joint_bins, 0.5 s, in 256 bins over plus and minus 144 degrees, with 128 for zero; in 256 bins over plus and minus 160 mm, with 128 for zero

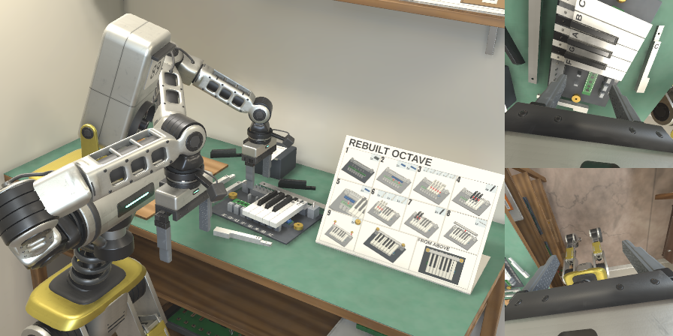R joints 139 35 -99 106 -46 98 -109, 324 -113 341, 0 0 -100, 0 -100 0, 110. L joints 50 144 -81 122 111 -61 -26, 100 535 111, 0 0 -100, -2 -100 0, 75. Torso joints 410. Base. Camera 963 -967 1033, -45 77 -46, 86 52 2

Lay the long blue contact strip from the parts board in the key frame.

128 128 128 128 128 128 128 255 128 128 128 128 128 128 128 173 128 34 128 128
